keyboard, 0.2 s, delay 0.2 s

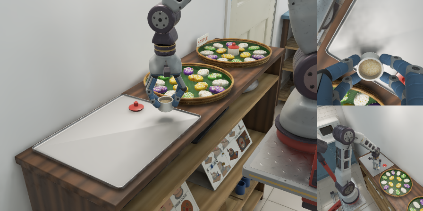R 7 483 959, -1 100 0, -100 -1 -7, 33, tips 18 -25 146, 18 25 146, -18 24 146, -18 -24 146. Camera 544, -1 46 89, 100 3 0

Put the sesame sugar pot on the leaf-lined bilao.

> d16 r6 w44 x15 thumb 0 1 0 middle 0 -1 0
